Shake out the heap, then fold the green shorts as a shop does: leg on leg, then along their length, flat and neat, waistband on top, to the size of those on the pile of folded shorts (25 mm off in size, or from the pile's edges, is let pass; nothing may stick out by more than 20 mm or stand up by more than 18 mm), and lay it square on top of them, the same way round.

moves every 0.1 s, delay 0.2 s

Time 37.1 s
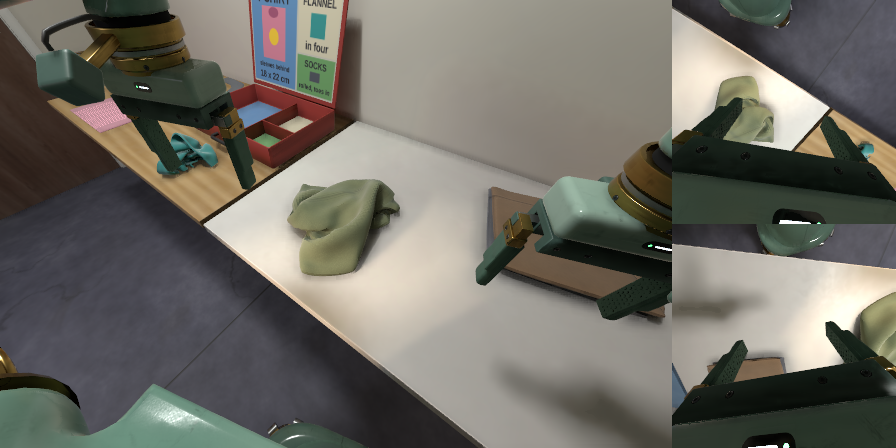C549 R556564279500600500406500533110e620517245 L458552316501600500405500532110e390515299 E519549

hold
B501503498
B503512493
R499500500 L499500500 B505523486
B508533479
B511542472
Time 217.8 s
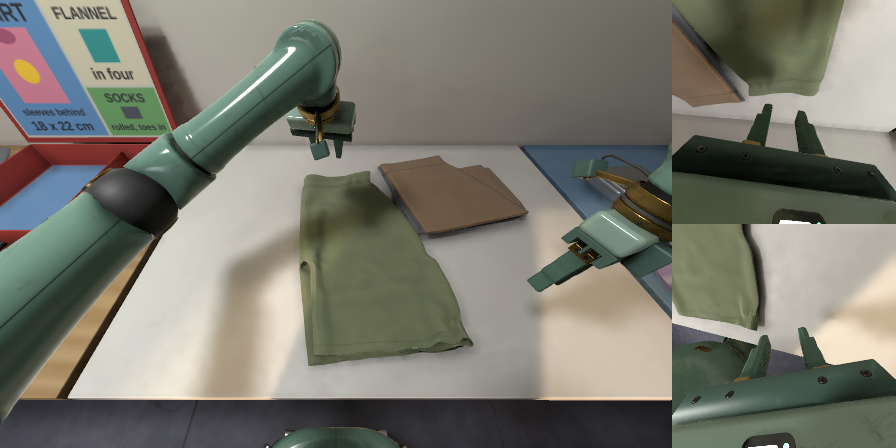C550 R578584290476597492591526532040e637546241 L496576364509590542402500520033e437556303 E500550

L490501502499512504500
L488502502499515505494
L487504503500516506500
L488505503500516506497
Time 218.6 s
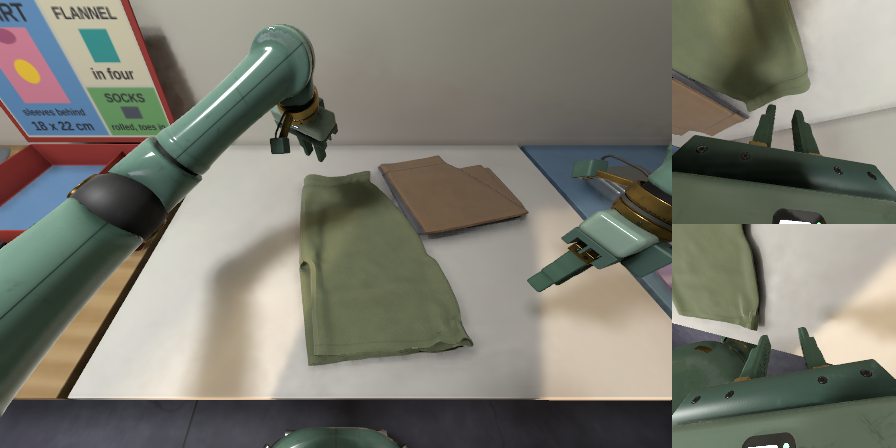C550 R578584290476597492591526532040e637546241 L488580367512593536420488558024e432558303 E500550

L491511505500516505500
L492512505500516506500
L493513505499516506500
L494513506499516506495
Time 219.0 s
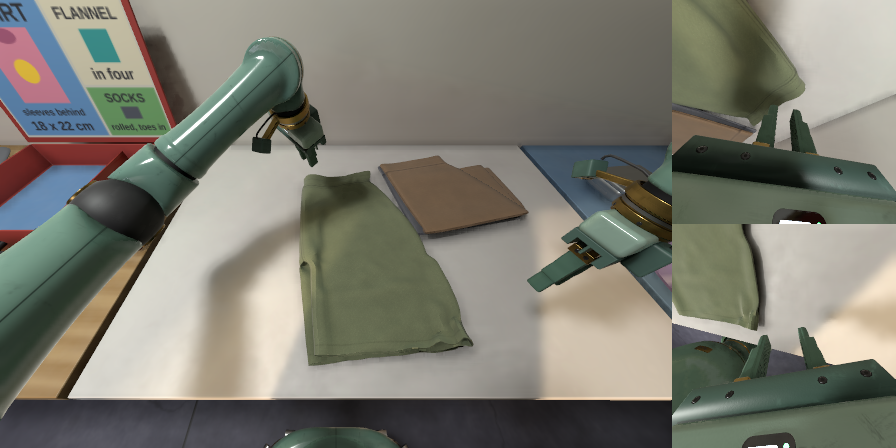C550 R578584290476597492591526532040e637546241 L484585369512594532438482576019e431559302 E500550

L495514506500516506500
L495515506500516506500
L496517507500516505500
L497519507500516505500
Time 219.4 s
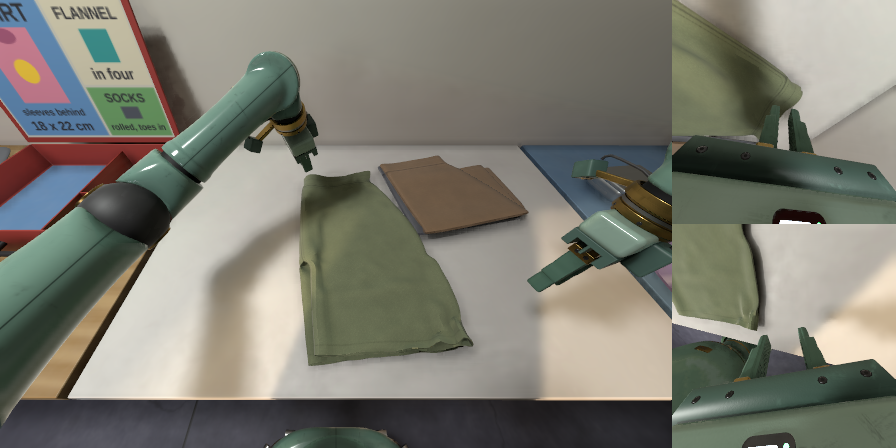C550 R578584290476597492591526532040e637546241 L481592372511595528460479589014e433561302 E500550

L498524507500516505500
L497528507500516504500
L498526506501513503500
L499519504501509502500
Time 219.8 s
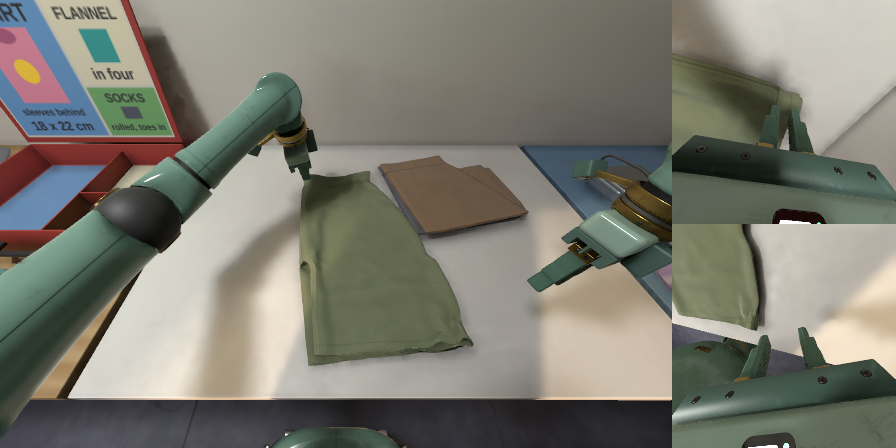C550 R578584290476597492591526532040e637546241 L480603375511596524485478596014e436563302 E500550

L500509502
L500502501500501501500
hold
hold
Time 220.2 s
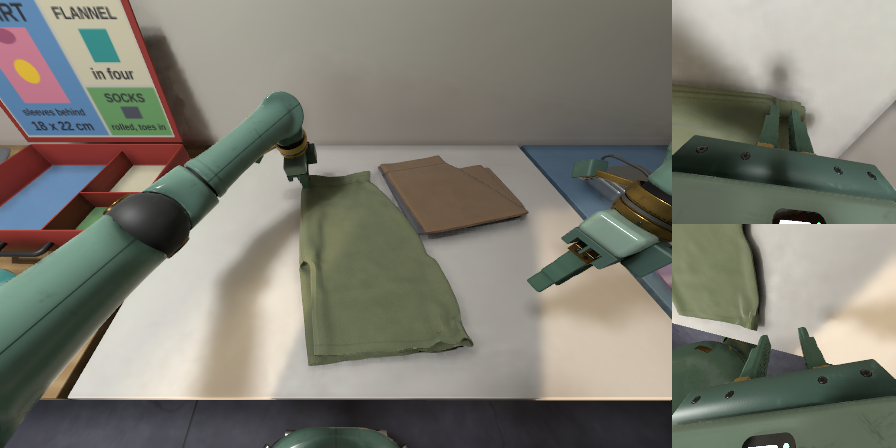C550 R578584290476597492591526532040e637546241 L480608376511597524494477597014e438564301 E500550

hold
L500502499
L500504499
L500505499
L500505500500500500497
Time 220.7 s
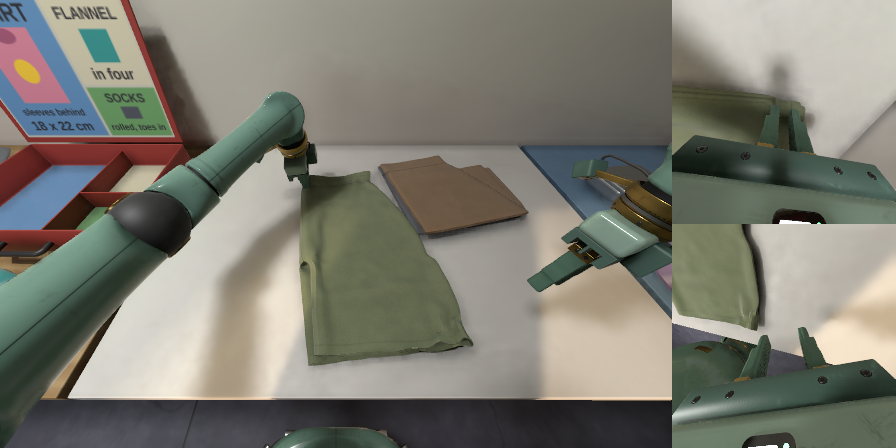C550 R578584290476597492591526532040e637546241 L480609376510597524494477597014e438564301 E500550

L500505500
L500505499
L499506499
L499507499
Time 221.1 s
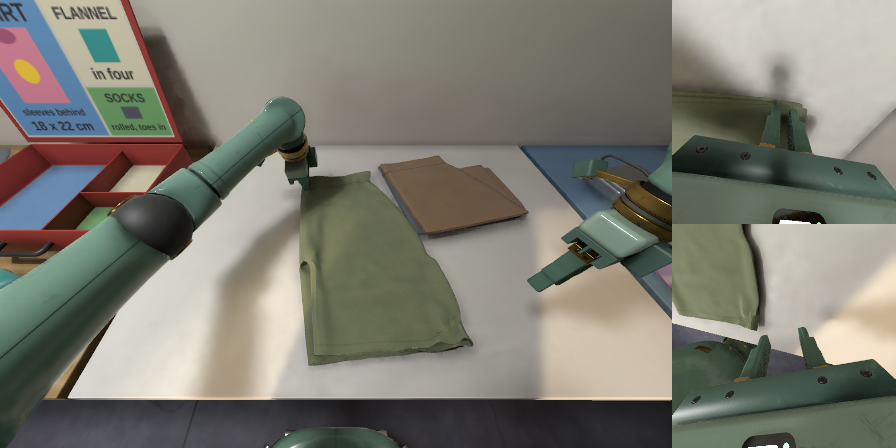C550 R578584290476597492591526532040e637546241 L480611376510597524494477597011e439565301 E500550

L499507500500500500503
L500500500
hold
hold
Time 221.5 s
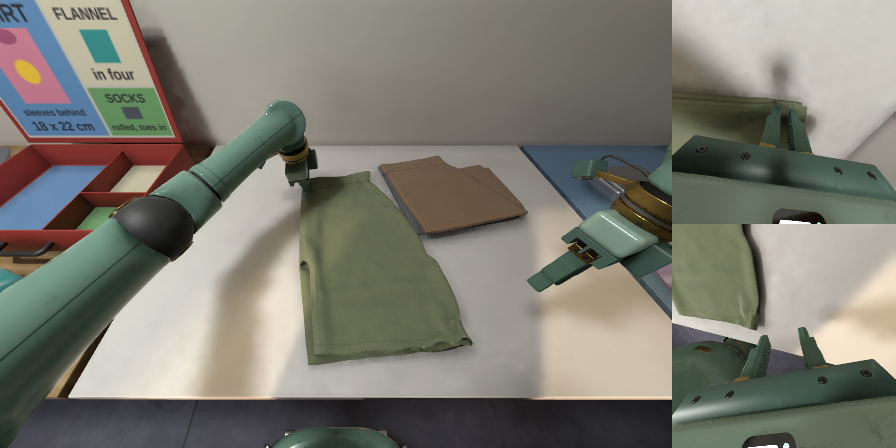C550 R578584291476597492591526532040e637547241 L480612377511596524494477597013e439565301 E500550

hold
hold
hold
L499500499
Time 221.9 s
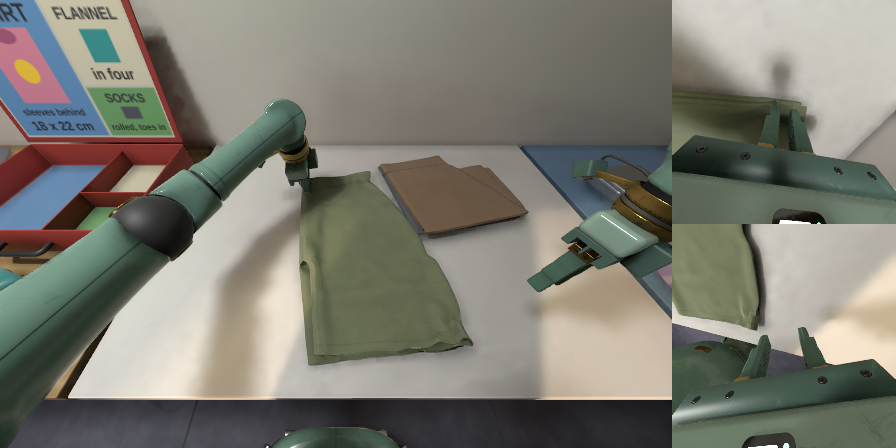C550 R578584290476597492591526532040e637546241 L480612376510597524494477597013e439565301 E500550

L499493499
L499486498500500500503
L499480496500501500503
L499478493499501500513
L499482489497500500500
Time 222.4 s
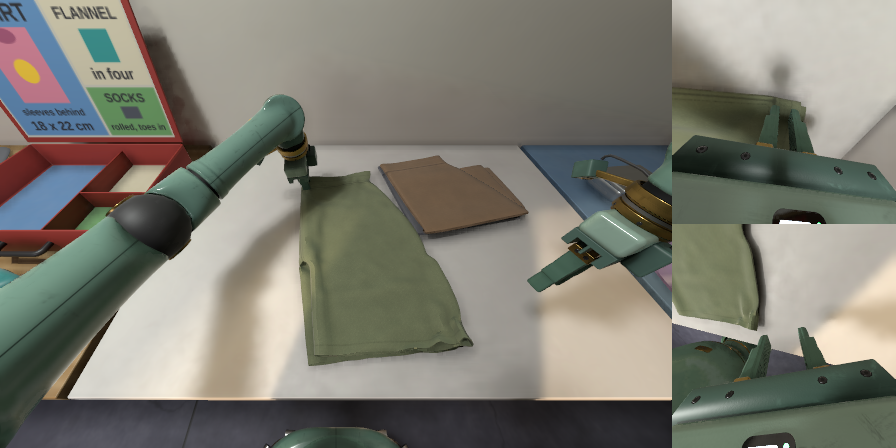C550 R578584290476597492591526532040e637546241 L480608376510597524494477597017e437564301 E500550

L499489484494500500515
L500493477493500500500
L501494471493500500514
L500496464492500500500
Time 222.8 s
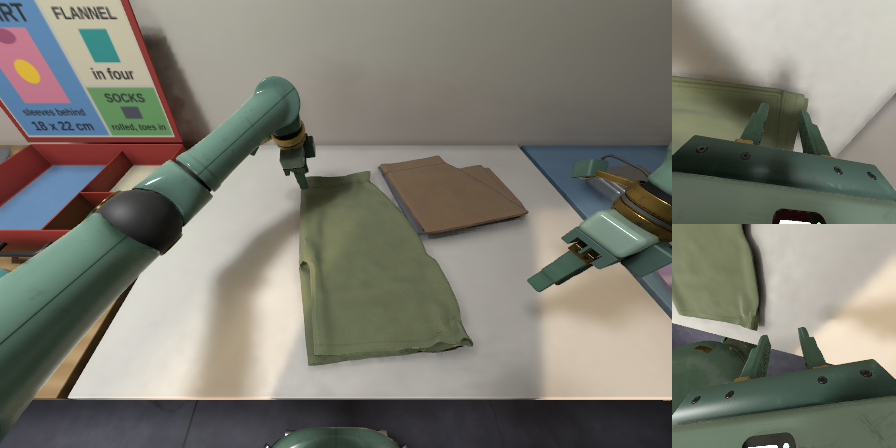C550 R578584290476597492591526532040e637546241 L480601370511598518494482598044e434563301 E500550

L500498461492500500508
L501499466493500500500
L501499473495500500500
L500500485
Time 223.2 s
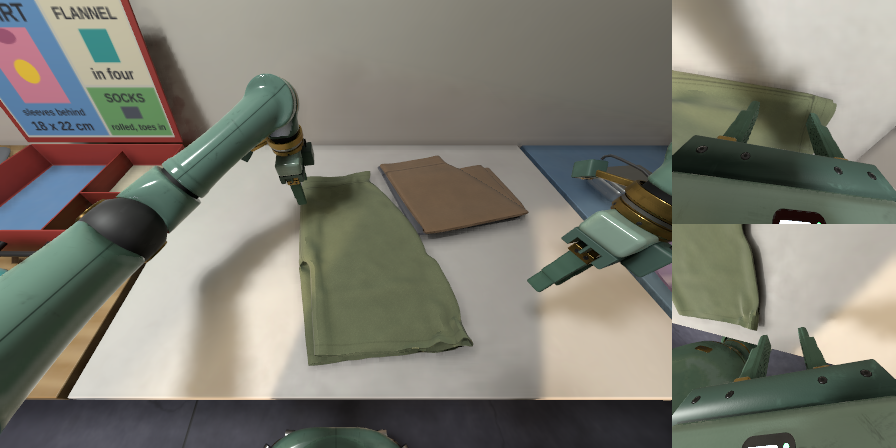C550 R578584290476597492591526532040e637546241 L480599355511599509494492599067e427566300 E500550

L500500494
hold
L500500499499500500500
hold
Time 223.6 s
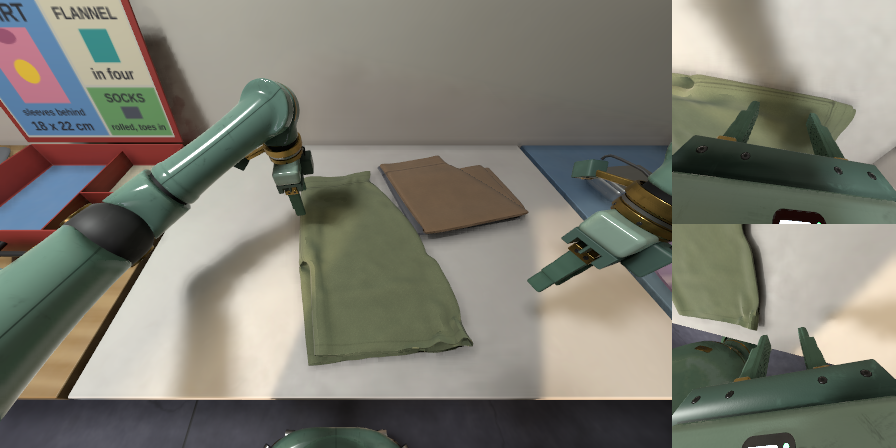C550 R578584290476597492591526532040e637546241 L480599350511599506494495600067e425566299 E500550

L500500501500500500490
L499500508499500500500
L498501517498500501480
L497504523498500501500
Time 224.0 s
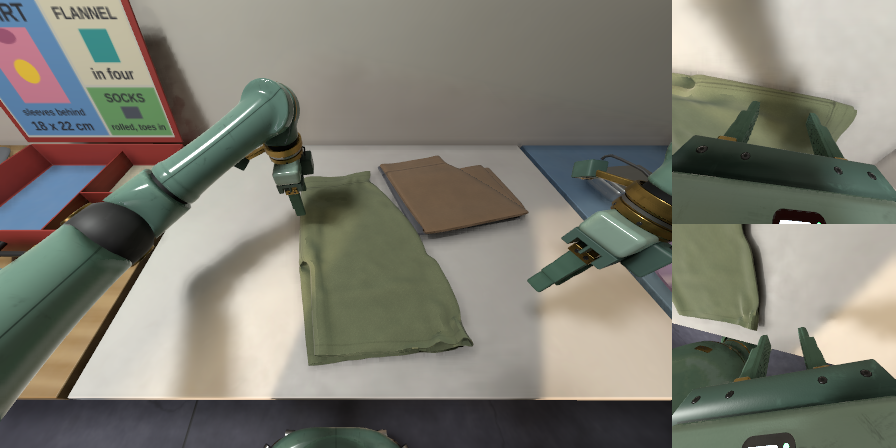C550 R578584290476597492591526532040e637546241 L480600351511599505494496600057e426566300 E500550

L497508524498500501493
L498514519498500501500
L499518512
L499519506
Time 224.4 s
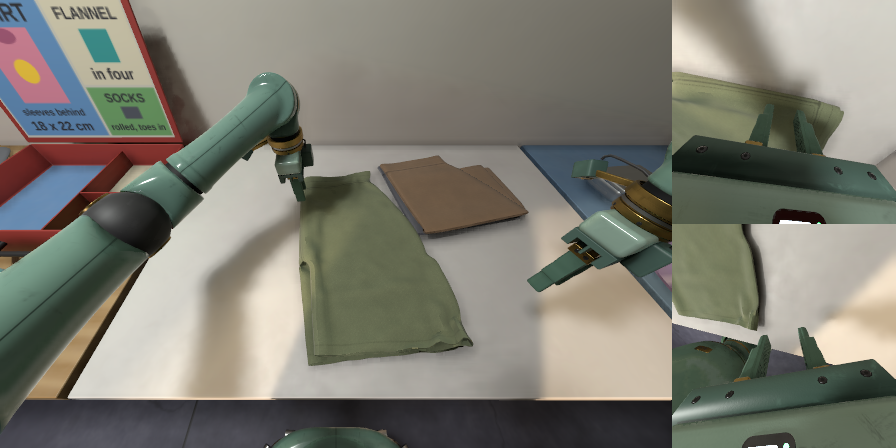C550 R578584290476597492591526532040e637546241 L479602360509600501494500600029e435563302 E500550

L499517502
L500510500
hold
L500500500500500500500
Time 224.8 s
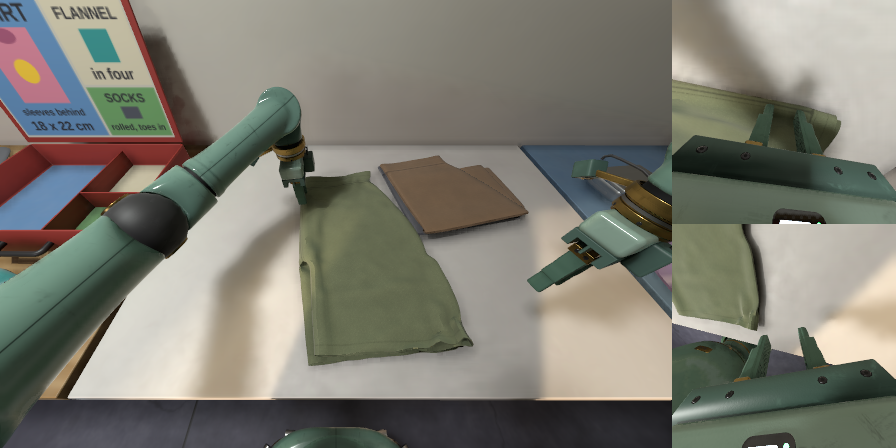C550 R578584290476597492591526532040e637546241 L479610362509600500494501600029e437565301 E500550

hold
hold
L500500499
L500502499
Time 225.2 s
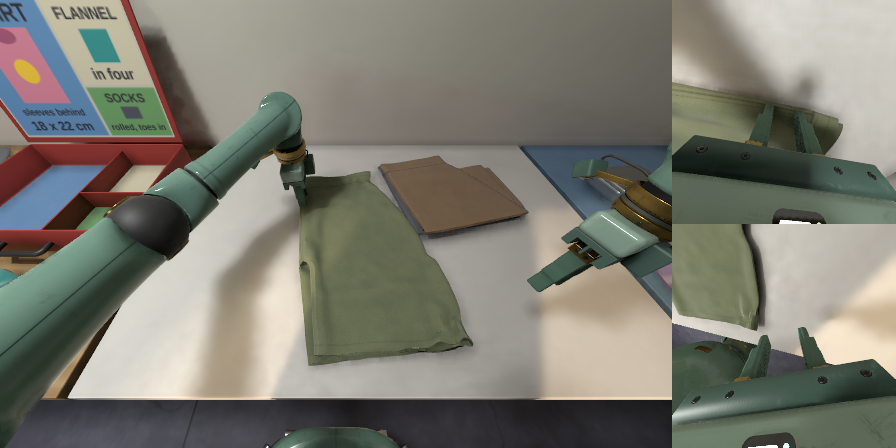C550 R578584290476597492591526532040e637546241 L479611363509600500494501600029e437565301 E500550

L500504499
L500505500
L500506500
L499506499
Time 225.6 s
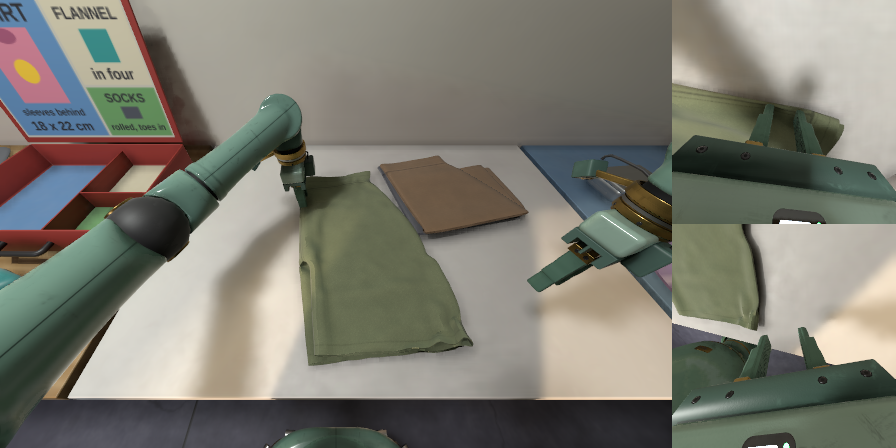C550 R578584290476597492591526532040e637546241 L479612363509600500494501600029e437566301 E500550

L499506499
L499508500
L499500500
hold
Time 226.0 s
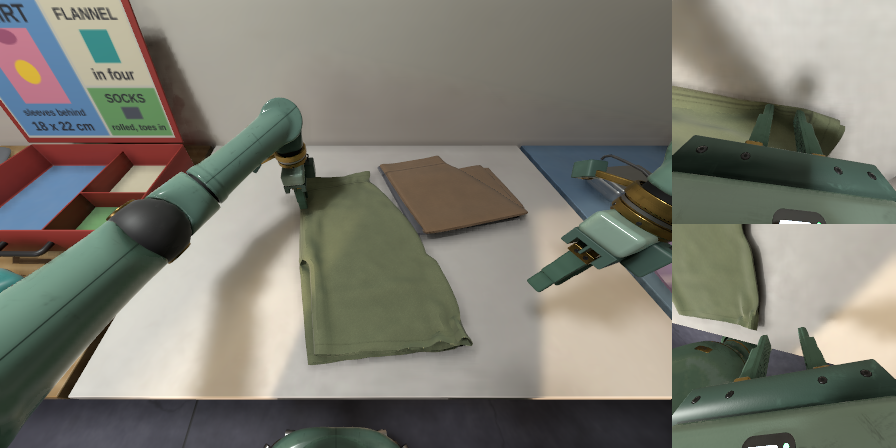C550 R578584291476597492591526532040e637547241 L479613363509600501494500600029e438566301 E500550

hold
hold
hold
hold
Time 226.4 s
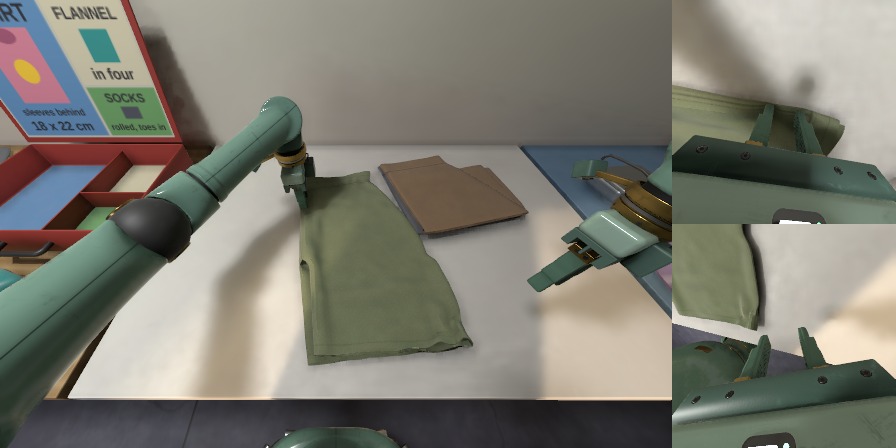C550 R578584290476597492591526532040e637546241 L479613363509600500494500600029e438566301 E500550

L499491498
L500482495
L501480490
L501484484
L502491474
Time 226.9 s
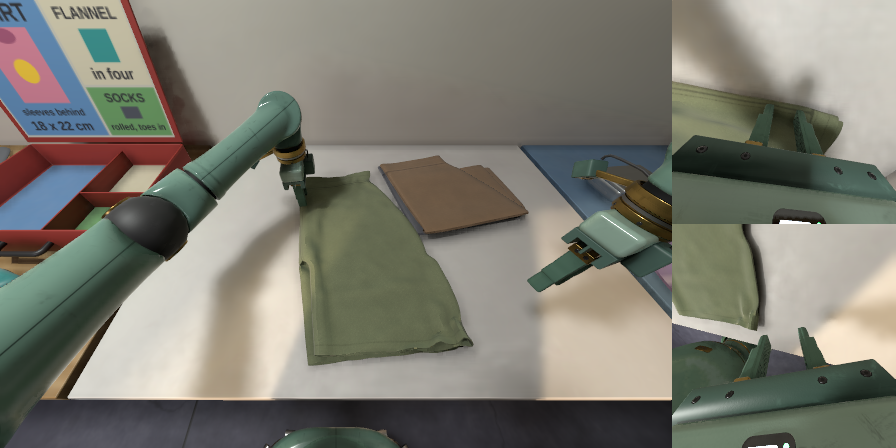C550 R578584290476597492591526532040e637546241 L479608361509600500494500600029e435565301 E500550

L502498465
L501502465
L501506471
L501512481498500500500
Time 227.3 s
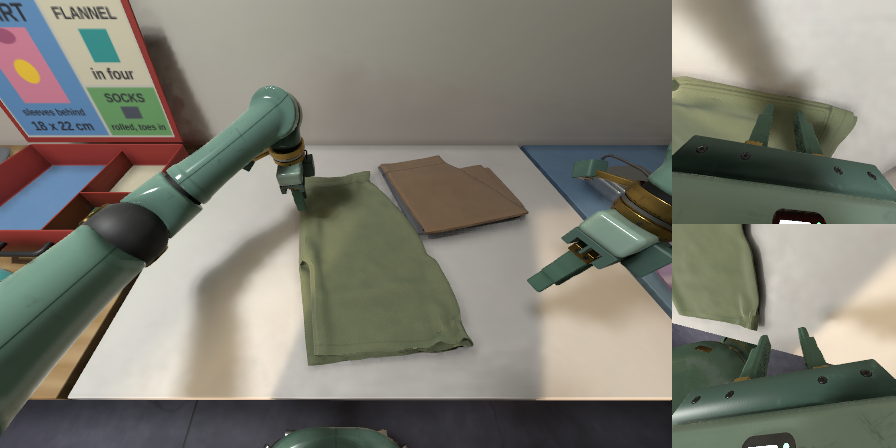C550 R578584290476597492591526532040e637546241 L480605350509600501494499600029e425569298 E500550

L501516489
L500511495
hold
hold
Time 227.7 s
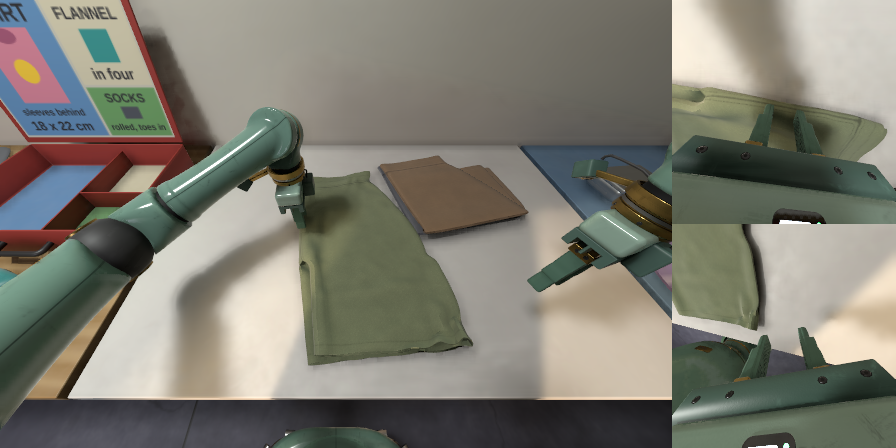C550 R578584290476597492591526532040e637546241 L480610342509600500494501600029e423572296 E500550

hold
L500501500
L500503500
L500505500
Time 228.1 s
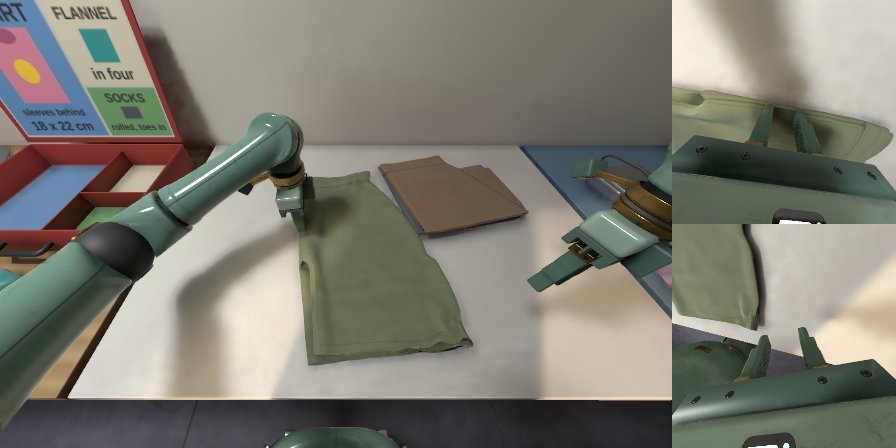C550 R578584290476597492591526532040e637546241 L480611343509600500494501600029e423573296 E500550

L500506499
L500507499
L500506499
L499507499
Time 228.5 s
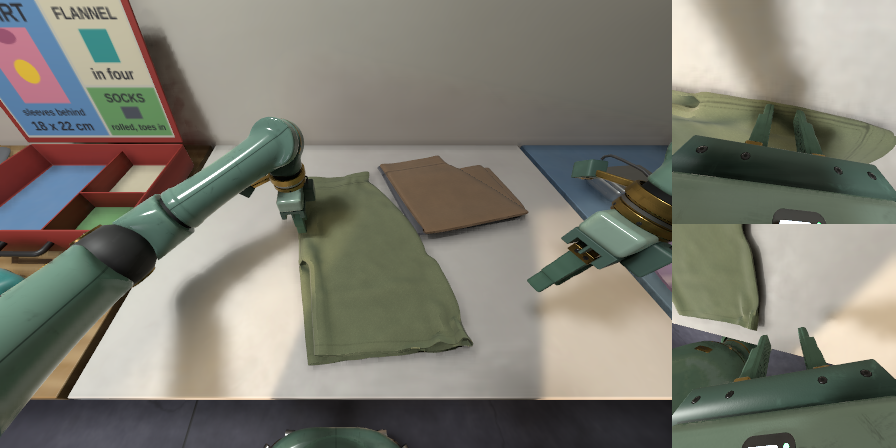C550 R578584290476597492591526532040e637546241 L480613343509600500494501600029e423574295 E500550

L500500500
hold
hold
L499500499
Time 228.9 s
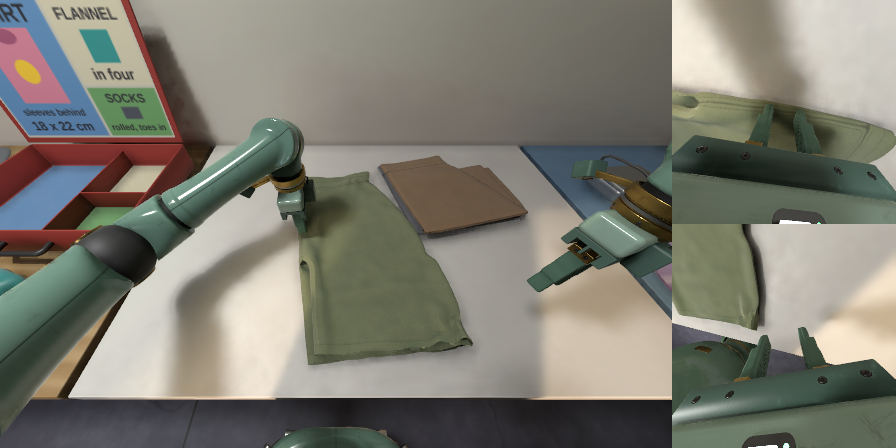C550 R578584290476597492591526532040e637546241 L480612343509600500494501600029e423574295 E500550

hold
hold
L499492498
L500483496
L501481491
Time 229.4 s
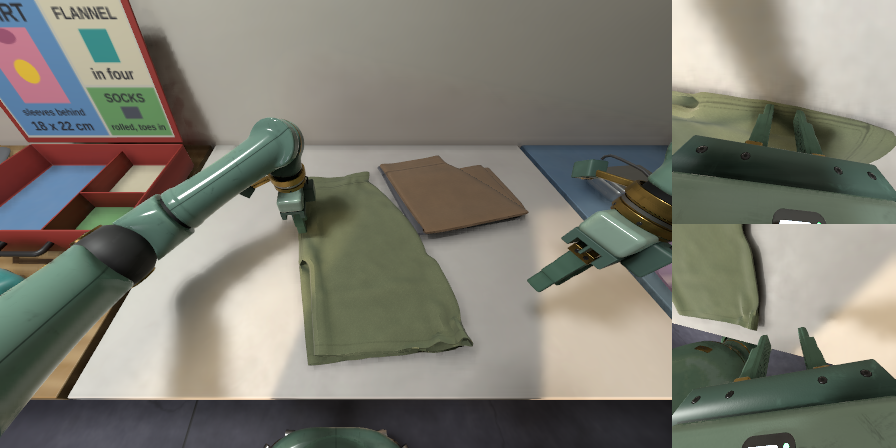C550 R578584290476597492591526532040e637546241 L480612342509600499494501600029e423573296 E500550

L502484484500500501500
L502491474
L502497467500500500500
L502502468
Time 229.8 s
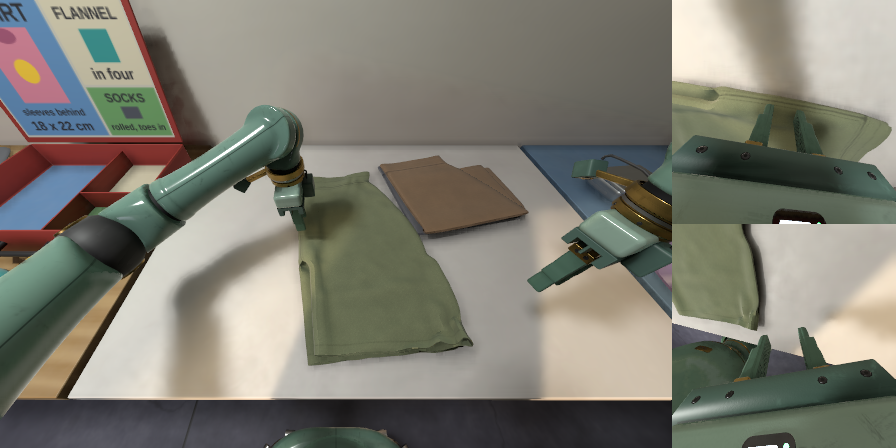C550 R578584290476597492591526532040e637546241 L481605337508600500494500600029e419569296 E500550

L501507474e492508493
L500512483
L500515491
L500510496
